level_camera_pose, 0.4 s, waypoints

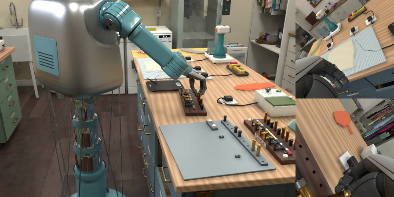R 266 574 1488, 10 98 -18, 96 -5 26, 2, tips 14 37 124, 23 54 124, 7 53 124. L -233 409 1930, 0 100 0, -84 0 -54, 60, tips 15 -9 125, 21 -84 126, 4 -85 125. Base. Camera 632, 0 37 93, 100 0 0
R566644622510598482596495526002t500500500i500500500m500500500 L442602732500600500416500446060t500500500i500500500m500500500 B500500500

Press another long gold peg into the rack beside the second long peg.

R566645621509598481596496526000t502512497i499495499m499495498
